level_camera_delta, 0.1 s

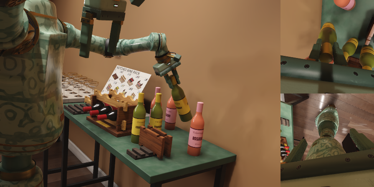R -93 44 686, -10 99 12, -41 7 -91, 110. L 173 201 1269, 48 85 23, -76 53 -37, 29. Base. Camera 495, 2 20 98, 100 -9 0

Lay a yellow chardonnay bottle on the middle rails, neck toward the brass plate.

R499500500500500500500 L497498507508507484471 B500500500
